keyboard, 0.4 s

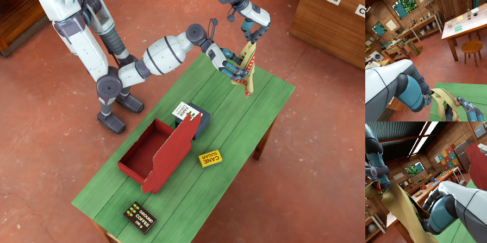R 261 1329 1004, 91 35 -21, -14 -22 -97, 27, tips 21 35 153, 30 82 155, 6 81 155. L 287 1191 1054, 0 100 0, -100 0 0, 0, tips 20 -42 152, 29 -58 153, 5 -57 152. Base. Camera 1565, 0 87 49, 100 0 0

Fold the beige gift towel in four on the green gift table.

R> x15 thumb 0 6 0 index 0 -6 0 middle 0 -7 0
